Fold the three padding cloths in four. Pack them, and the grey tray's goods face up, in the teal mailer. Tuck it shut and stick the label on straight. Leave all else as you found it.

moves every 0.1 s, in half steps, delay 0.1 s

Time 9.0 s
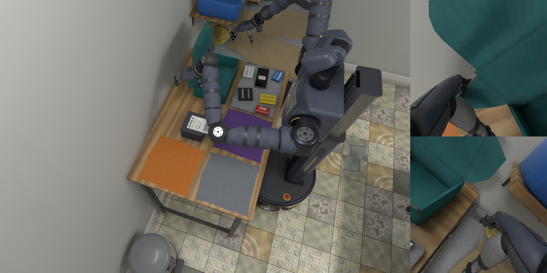C562 R550782555500600500403500524096t515488623i521606624m504606625r487607622l472604602e626675534 L478763462500600500597500476096t515512623i521394624m504394625r487393622l472396602e512743381

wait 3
Re492494506 Le500496497
R500502500e489490512 L500502500e500492497
Re486488514 Le502490496
Re486488514 Le502490496
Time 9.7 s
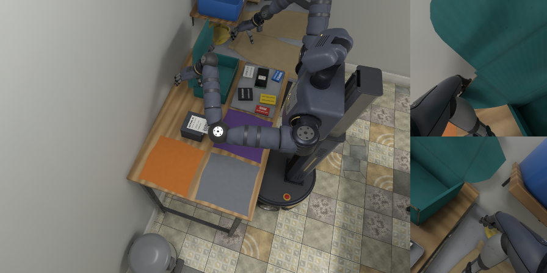C562 R550782555500600500403500524096t515488623i521606624m504606625r487607622l472604602e624674536 L478763462500600500597500476096t515512623i521394624m504394625r487393622l472396602e512741380

Re483484514 Le502486496
Re483484517 Le503486495
Re480484520 Le503484495
Re478482521 Le503482495
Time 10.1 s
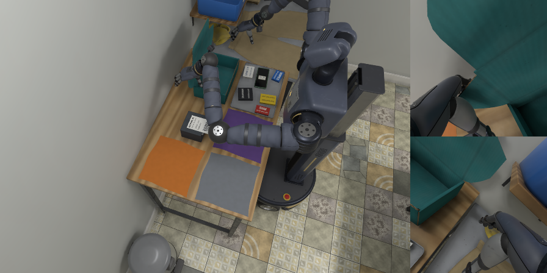C562 R550782555500600500403500524096t515488623i521606624m504606625r487607622l472604602e620670539 L478763462500600500597500476096t515512623i521394624m504394625r487393622l472396602e513738379

Re478482521 Le503480495
Re478484521 Le505480493
Re480486520 Le505480493
Re483488520 Le503480495
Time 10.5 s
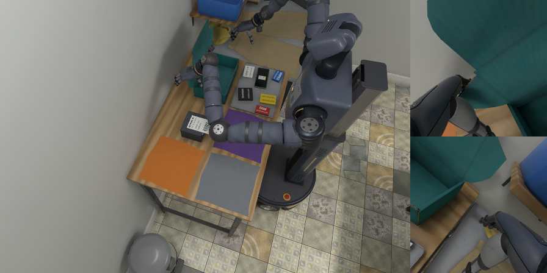C562 R550782555500600500403500524096t515488623i521606624m504606625r487607622l472604602e616667544 L478763462500600500597500476096t515512623i521394624m504394625r487393622l472396602e513734378

Re484488519 Le505480496
Re483490517 Le505480496
Re485490516 Le505482496
Re487492516 Le506482498
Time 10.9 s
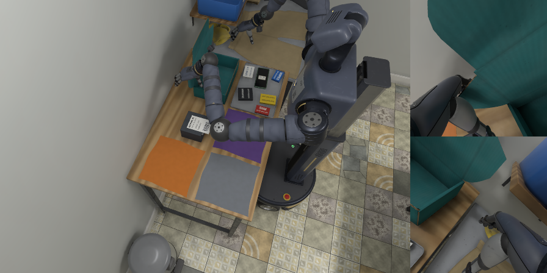C562 R550782555500600500403500524096t515488623i521606624m504606625r487607622l472604602e612664548 L478764462500600500597500476096t515512623i521394624m504394625r487393622l472396602e514730377

Re487492516 L500498500e506480498
R500498500e488492513 Le506482498
Re492494509 Le503486497
Re495496507 Le502490499
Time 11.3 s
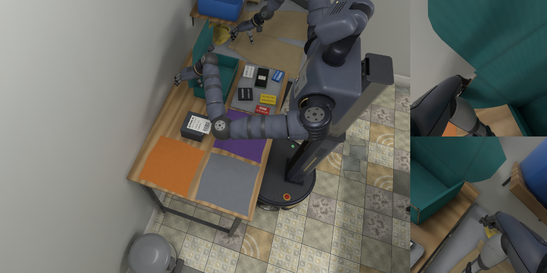C562 R550782555500600500403500524096t515488623i521606624m504606625r487607622l472604602e610663550 L478763462500600500597500476096t515512623i521394624m504394625r487393622l472396602e515726377

hold
Re498496501 Le502496499
hold
hold
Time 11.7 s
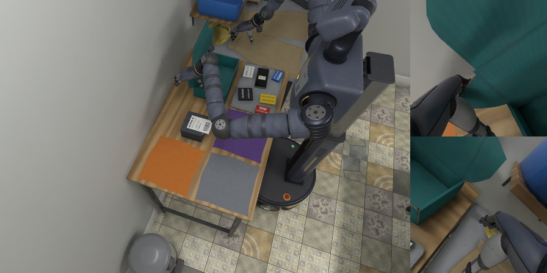C562 R550782555500600500403500524096t515488623i521606624m504606625r487607622l472604602e609663551 L478764462500600500597500476096t515512623i521394624m504394625r487393622l472396602e516725376

hold
hold
R506496495 L497496487
R511492488e510492499 L494494471
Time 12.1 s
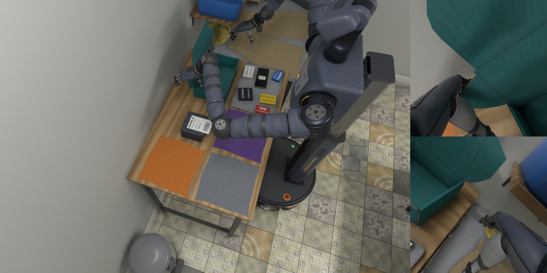C562 R551782554500600500403500524096t515488623i521606624m504606625r487607622l472604602e609662551 L477763461500600500597500476096t515512623i521394624m504394625r487393622l472396602e516725376

R515486477e513488497 L491494450
R518484469e509482492 L488492437
R519482463 L488494424
R516482457 L490496420
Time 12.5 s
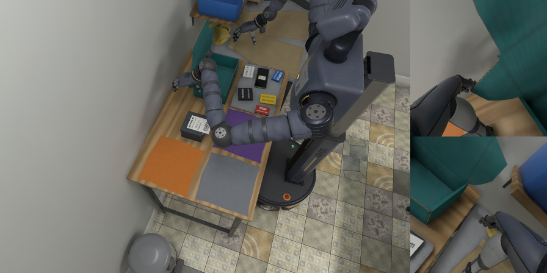C562 R554779549500600500403500524096t515488623i521606624m504606625r487607622l472604602e611659549 L475762449500600500597500476096t515512623i521394624m504394625r487393622l472396602e515725364

R507482452500496500500 L493498417500504500500
R501482449500494500500 L501500418500508500500
R497480444500492500500e490482488 L514502415500508500500
R496480440500490500500e488482486 L527504411500510500500
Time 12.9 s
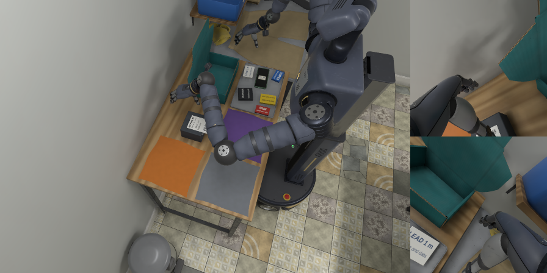C562 R555775538500600500402500521096t515488623i521606624m504606625r487607622l472604602e609654546 L475762431499600500596501472096t515512623i521394624m504394625r487393622l472396602e519725345

R492480438500490500500e487486488 L538506412499510498500
R490482432500490500500e484490490 L545508417500510497500
R487488432499490498500e479498494 L551508428500510500500
R486494431499490498500e471504496 L555510438500510500500
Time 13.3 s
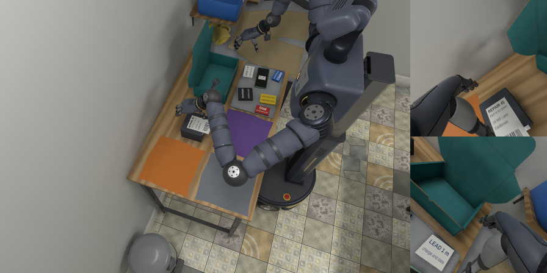C562 R552771522500600500401500512096t515488623i521606624m504606625r487607622l472604602e605652544 L486764411499600500593501463096t515512623i521394624m504394625r487393622l472396602e528724326

R483498428500490500500e465512499 L557512447499510498500
R479500426500488500500e463522503 L561514451499510498500
R475500421498488501500e462532508 L565518456499510498500
R474502420498490501500e459542511 L569522457500510500500
